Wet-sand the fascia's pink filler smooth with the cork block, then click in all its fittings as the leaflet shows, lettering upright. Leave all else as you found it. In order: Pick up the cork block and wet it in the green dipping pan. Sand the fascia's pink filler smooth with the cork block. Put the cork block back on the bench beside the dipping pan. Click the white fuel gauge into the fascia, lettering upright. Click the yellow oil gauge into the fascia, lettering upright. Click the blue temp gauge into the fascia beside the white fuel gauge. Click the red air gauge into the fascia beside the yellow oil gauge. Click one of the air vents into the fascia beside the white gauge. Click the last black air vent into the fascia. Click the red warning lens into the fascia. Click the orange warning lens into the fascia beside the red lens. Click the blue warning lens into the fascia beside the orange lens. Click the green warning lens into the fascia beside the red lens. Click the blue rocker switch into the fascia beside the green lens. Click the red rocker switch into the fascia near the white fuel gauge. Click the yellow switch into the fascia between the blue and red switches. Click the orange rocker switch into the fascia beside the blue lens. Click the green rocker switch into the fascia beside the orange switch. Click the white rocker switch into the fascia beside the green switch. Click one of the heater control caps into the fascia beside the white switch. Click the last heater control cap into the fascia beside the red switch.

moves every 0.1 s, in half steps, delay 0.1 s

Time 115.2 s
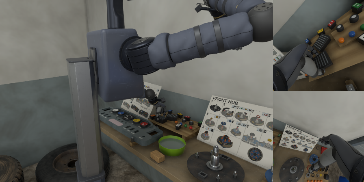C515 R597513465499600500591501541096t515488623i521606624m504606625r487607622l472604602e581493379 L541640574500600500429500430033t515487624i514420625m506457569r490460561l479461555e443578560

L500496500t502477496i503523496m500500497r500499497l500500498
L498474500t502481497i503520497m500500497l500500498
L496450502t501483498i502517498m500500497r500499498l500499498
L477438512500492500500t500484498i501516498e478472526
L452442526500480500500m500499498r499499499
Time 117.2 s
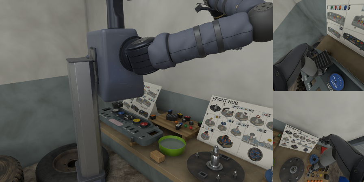C515 R597513465499600500591501541096t515488623i521606624m504606625r487607622l472604602e581493379 L451627626501600500542499409034t516487624i514420625m506455563r490457556l478459551e402555552

L400504555500460500500t501477496i503522496e504504502
L423518543502470502500e511508507
L450532528502480502500
L477536514500490502500
L494530502
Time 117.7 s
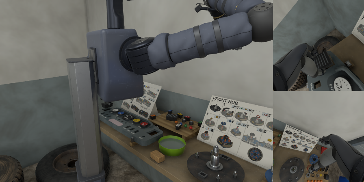C515 R597513465499600500591501541096t515488623i521606624m504606625r487607622l472604602e581493379 L433632636501600499563499423034t515487624i515420625m506455563r490457556l478459551e405557553

L500516498t501476496i502523496
hold
hold
hold
L500504500502498500500
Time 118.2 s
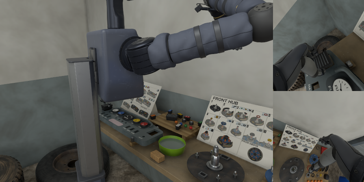C515 R597513465499600500591501541096t515488623i521606624m504606625r487607622l472604602e581493379 L433635636500600500563500422034t515487624i515420625m506455563r490457556l478459551e405558553

L500506500
L500508500
L502508502502500500500
L500512500
L500516500
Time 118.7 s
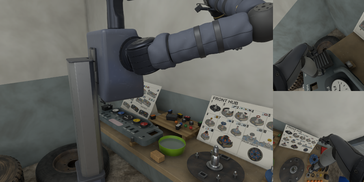C515 R597513465499600500591501541096t515488623i521606624m504606625r487607622l472604602e581493379 L433637636500600501564501423034t515487624i515420625m506455563r490457556l478459551e406560553

L500518500
L502516500t503477496
L502514502
L502514502
L502514502
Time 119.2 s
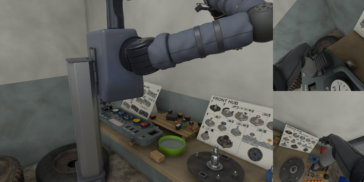C515 R597513464499600500591501541096t515488623i521606624m504606625r487607622l472604602e581493379 L433639635500600502564501423034t514487624i514420625m506455563r490457556l478459551e408561553

hold
L502514502
hold
L502512502
L502500502
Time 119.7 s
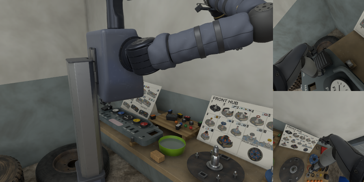C515 R597513464499600500591501541096t515488623i521606624m504606625r487607622l472604602e581493379 L433639635500600502564501423034t514487624i514420625m506455563r490457556l478459551e408561553

L502490502498500500500e495488506
L504484506494500504500
L504482504491500511500
L506488501487500517500
L506498503486500519500
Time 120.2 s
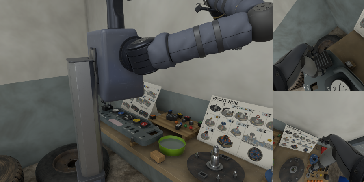C515 R597513465499600500591501541096t515488623i521606624m504606625r487607622l472604602e581493379 L434637636493600495564501423035t516487624i515420625m506455563r490457556l478459551e409558557

L504502506489500515500
L502502504495500508500
hold
hold
L500498498500500500500
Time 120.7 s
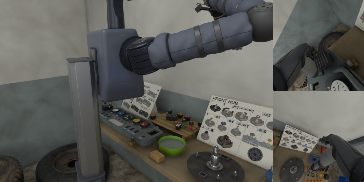C515 R597513465499600499591501541096t515488623i521606624m504606625r487607622l472604602e581493379 L434637637486598490564502423035t516487624i515420625m506455563r490457556l478459551e413558561

hold
hold
L498498498505500494500
L496494496509500485500
L493494493511500485500
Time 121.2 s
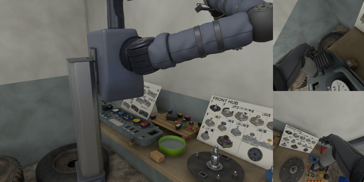C515 R597513465499600499591501541096t515488623i521606624m504606625r487607622l472604602e581493379 L434636636491599493564501423035t516487624i515420625m506455563r490457556l478459551e410558558

L494494495509500487500
L496496496507500491500
hold
L500498500502500498500
hold
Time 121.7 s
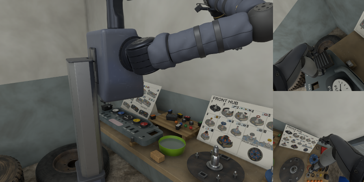C515 R597513465499600500591501541096t515488623i521606624m504606625r487607622l472604602e581493379 L433635636498600499564500423035t516487624i515420625m506455563r490457556l478459551e407559554

hold
hold
L500500498500502500500
L500502498502502500500
L500506500
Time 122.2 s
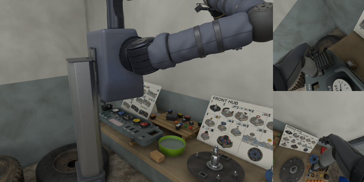C515 R597513465499600500591501541096t515488623i521606624m504606625r487607622l472604602e581493379 L433635636498600499563501423035t516487624i515420625m506455563r490457556l478459551e406559554

L500510500
L500512500
L498516500
L500516500
L500516500
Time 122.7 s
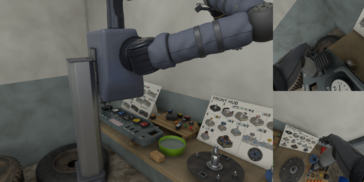C515 R597513465499600500591501541096t515488623i521606624m504606625r487607622l472604602e581493379 L433639636498600499563501423035t516487624i515420625m506455563r490457556l478459551e408560554

L500512500
L500506500e500498504
L500502500
hold
hold
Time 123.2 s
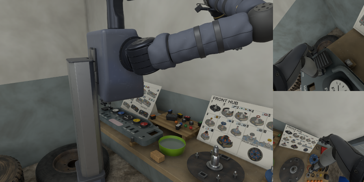C515 R597513465499600500591501541096t515488623i521606624m504606625r487607622l472604602e581493379 L433641636498600500563501423035t516487624i515420625m506455563r490457556l478459551e408561554

Lt500488499i501512499
Lt499500500i500501500
Lt500502500i500499500
Lt500503500i500497500
Lt500503500i500497500
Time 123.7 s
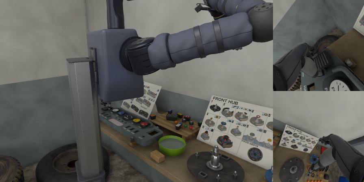C515 R597513465499600500591501541096t515488623i521606624m504606625r487607622l472604602e581493379 L433641636498600500563501423038t516490624i515418626m506455563r490457556l478459551e408561554

L500500498t500506500i500493500m500501503r500501502l500501501
Lm500501507r500504504l501503503
Lt500503500i500497500m500502507r500501505l501502505
Lm500500506r500501503
Lm500500505r500499504l500500502
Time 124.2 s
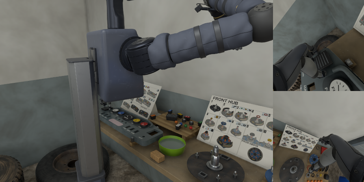C515 R597513465499600500591501541096t515488623i521606624m504606625r487607622l472604602e581493379 L433641636498600500563501423046t515495624i515412626m506457570r490459561l479461555e408561554

L500488500l500500502
L500468500r500500503
L500464500r500500502l501500502
L500482498500500498500
L498498498t499491500i500507500m500500501r500501502l500500502
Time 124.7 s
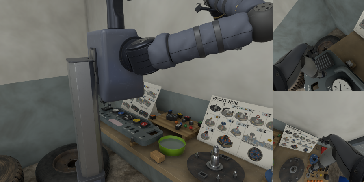C515 R597513465499600500591501541096t515488623i521606624m504606625r487607622l472604602e581493379 L433636635499600500563501423046t515495624i515412626m506457574r490459564l479461558e406558554

L498504498500500498500t499488500i500511500
Lt500488500i500511500l500500501
L500502498500500498500t500490500i500512500
L500502498t500491500i500506500
L500502498t500501500i500502500
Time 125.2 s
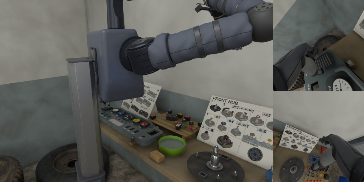C515 R597513465499600499591501541096t515488623i521606624m504606625r487607622l472604602e581493379 L433636635500600499563499423022t515479624i515428626m506457574r490460566l478461559e406559553

L500504500t501492498i501513497m500500499r500500499l500500499
L500508500t500498500i500503500m500499500r499500500l501500500
L500514500t501491499i501509498m500500499r500500499
L500520500t500501501i500495501m500500501r500500501l500500501
L500520500
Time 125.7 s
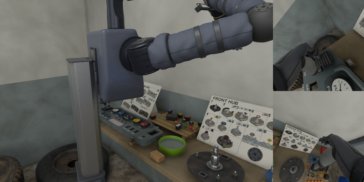C515 R597513465499600500591501541096t515488623i521606624m504606625r487607622l472604602e581493379 L433638635500600500563500423013t515474624i515435624m506457574r490460566l479461559e407560553

L500524496i499494501
L498528498t500504501i499494501
L498530500498500500500t500505501i499494501
L496530500t500506501i499493501
Lt501507502i500493502
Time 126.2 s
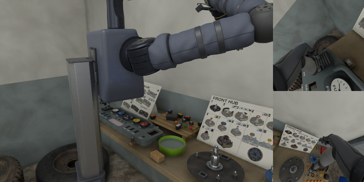C515 R597513463499600500591501541096t515488623i521606624m504606625r487607622l472604602e581493379 L433639635501600501563500422013t514473623i515433624m506457575r490460566l478461560e407561553

Li500492502
Lt501508502i500491502
Lt501509502
L496516500498500500500t501518501i500482501e498498500
L498492500t501530500i500470500e488486499
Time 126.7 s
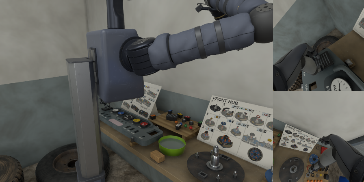C515 R597513464499600500591501541096t515488623i521606624m504606625r487607622l472604602e581493379 L433639635501600501563500422016t515475624i516431625m506457575r490460566l478461560e407560553

L508464495500502500500t501533498i500467498e480478496
L525436486502506500500t500511499i500485498
L553440463502512500500t499496500i500504500
L586466443500520500500t499491501i500511501
L607490435500526500500e506506501
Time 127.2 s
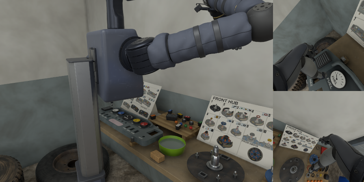C515 R596513465499600500591501541096t515488623i521606624m504606625r487607622l472604602e581493379 L444628628501600501556501417049t515496624i515409625m506457575r490460566l478461560e402556551

L613502436500526500500e513508511
L611504436498526500500t500499500
L609502435498528500500
L609500433498528500500
L611498432498526500500e542526523
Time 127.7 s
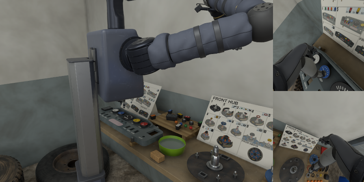C515 R597513465499600499591501541096t515488623i521606624m504606625r487607622l472604602e581493379 L474628609500600501533501406045t515494624i516412625m506457575r490460566l478461560e409561554

L613498436500526500500e552530524
L616500442500528498500e560534521
L618502450498528498500
L621502458498528500500
L623500464498528500500
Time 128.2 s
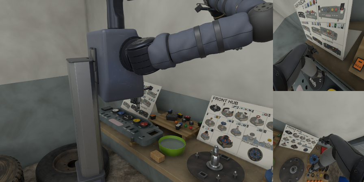C515 R597513465499600499591501541096t515488623i521606624m504606625r487607622l472604602e581493379 L505628594500600501508501400045t515494624i516412625m506457575r490460566l478461560e427572559

L626498469500530498500
L626500473500530498500
L626500473500528500500e597524504
L624500474500528500500
L624500476498530498500
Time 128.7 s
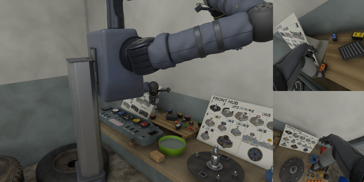C515 R597513465499600500591501541096t515488623i521606624m504606625r487607622l472604602e581492379 L540627586500600501481501402045t515494624i516412625m506457575r490460566l478461560e454580560

L612500477498528498500
L595502480500522498500
L565512487500514498500
L530522494500508498500
L506522498
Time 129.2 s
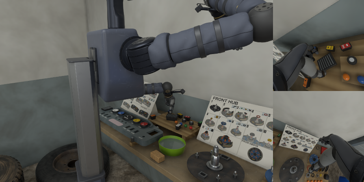C515 R597513465499600500591501541096t515488623i521606624m504606625r487607622l472604602e581493379 L562630581500600500463500407045t515494624i516412625m506457575r490460566l478461560e471582557

hold
hold
hold
hold
L502514504500498502500
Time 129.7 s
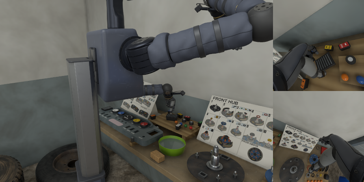C515 R597513465499600500591501541096t515488623i521606624m504606625r487607622l472604602e581493379 L562631581501600500463500407045t515494624i516412625m506457575r490460566l478461560e470582557

L502526506
L502530504
L500530502
L498524500
L498514498
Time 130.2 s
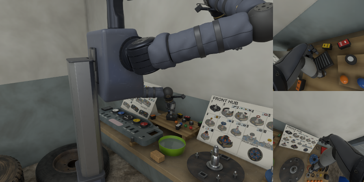C515 R597513465499600500591501541096t515488623i521606624m504606625r487607622l472604602e581493379 L562639582500600500464500407045t515494624i516412625m506457575r490460566l478461560e472583555

L500506498
hold
hold
L500500500t500496500i499506500
Lt500490500i499507500
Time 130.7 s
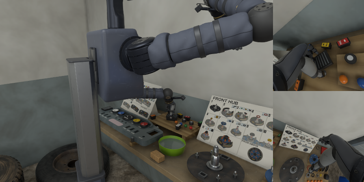C515 R597513465499600500591501541096t515488623i521606624m504606625r487607622l472604602e581493379 L562639582500600500464500407043t515493624i515413625m506457575r490460566l478461560e472583554

Li500506500
L500500500t500496500i500506500
Lt501497500i501507500m500500499r500500499
Lt501485498i502519498m500500497r500500497l501499498
Lt502471494i503528494
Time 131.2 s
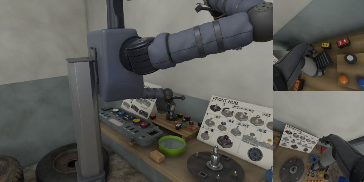C515 R597513465499600500591501541096t515488623i521606624m504606625r487607622l472604602e581493379 L562639582500600500464500407035t515488624i515420625m506457574r490460565l478461559e472583554

Lt502468493i503530493m500500497r500500497l501499497
Lt502467492i503532492m500500497r500500497
Lm500500497r500500497l500500498
Lt502470493i504530493m500500497r500500497l500500498
Lt502474495i504527495m500500497r500500497l500500498
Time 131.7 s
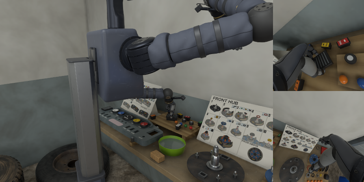C515 R597513465499600500591501541096t515488623i521606624m504606625r487607622l472604602e581493379 L562640582500600500464500407033t515486624i514420625m506457569r490460561l479460555e472583554

Lt501478496i503523496m500500497l500499498
L500496500t500482497i501519497m500500497r500499497l500499498e501496508
L500474500t500484498i501517498m500500497l500499498
L498450498500502500500t501485498l500499498
L489438485500516500500t501483498i502518498m500499498r500499499l500499498
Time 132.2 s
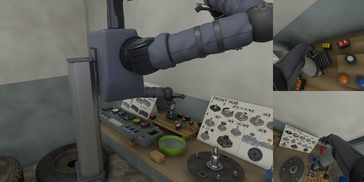C515 R597513465499600499591501541096t515488623i521606624m504606625r487607622l472604602e581493379 L562634581500600500463500407034t515487624i515420625m506456564r490459557l478459552e471582556

L477442468500534500500t501479497i502521497
L466466453500552500500t502476496i503523496m500499499r500499499
L459488443500564500500i503524496r499499499
L457500437498568500500e423462541
L457500437498568500500i502523495e431452544
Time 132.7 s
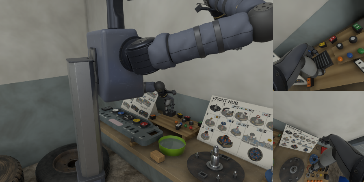C515 R597513465499600500591501541096t515488623i521606624m504606625r487607622l472604602e581493379 L553626569500600501424500435034t515487624i516420626m506455563r490458556l478458551e454576565

L457502437498568500500e441448541
L457500437498568500500e451446538
L457500437498568500500e463444537
L457500437498568500500e473442538
L457500437498566500500e483444536
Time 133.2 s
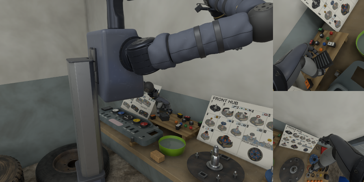C515 R597513465499600500591501541096t515488623i521606624m504606625r487607622l472604602e581493379 L541626552500600501400500493035t515487624i516421625m506455563r489457556l478458551e442561576

L457500439498566500500
L457502439498568500500
L459500439498568500500
L459500439498568500500
L459504441498566500500
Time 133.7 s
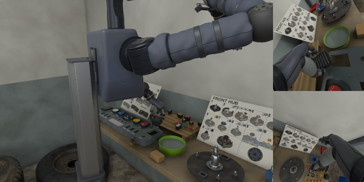C515 R597513465499600500591501541096t515488623i521606624m504606625r487607622l472604602e581493379 L529626535500600501415499553035t515487624i516421625m506455563r489457556l478458551e443550583

L466520449498556500500
L473534462500542500500
L486536479500524500500
L496530494
L500518498
